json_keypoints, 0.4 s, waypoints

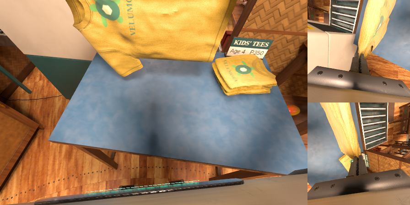R 475 -221 379, 52 -10 -85, 83 -16 53, 4. L 547 168 381, 52 -9 -85, -84 15 -53, 4. Base. Head -5 57. Camera 110 -6 478, 54 -5 -84, -9 -100 0
{"right": {"points": [412.5, -209.3, 481.0, 464.9, -219.3, 372.9, 484.6, -223.0, 385.4]}, "left": {"points": [484.7, 179.6, 483.0, 537.2, 170.2, 374.9, 557.0, 166.6, 387.4]}, "base": [0.0, 0.0, 0.000], "head": [-0.088, 0.996]}

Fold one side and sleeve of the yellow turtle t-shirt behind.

{"right": {"points": [409.3, -214.5, 481.0, 463.0, -225.3, 373.7, 480.0, -228.7, 384.5]}, "left": {"points": [486.9, 173.4, 483.1, 540.2, 163.1, 375.5, 558.0, 159.7, 386.8]}, "base": [0.0, 0.0, 0.001], "head": [-0.087, 0.995]}
